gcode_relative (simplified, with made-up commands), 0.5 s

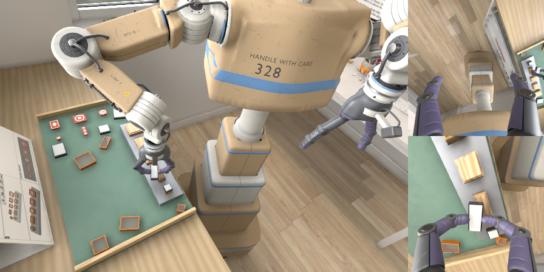R 215 -374 63, 0 0 -100, -5 100 0, 19, tips 0 -19 129, 0 17 130. L 345 36 386, 0 0 -100, 0 -100 0, 126, tips 0 75 146, 0 -74 147. Base. Camera 670 -359 767, -66 17 -74, 10 98 15

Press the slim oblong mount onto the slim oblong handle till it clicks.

T1 G91 G1 X-11.3 Y12.0 Z-6.1 A0.2 B0.0 C19.7 S4.3
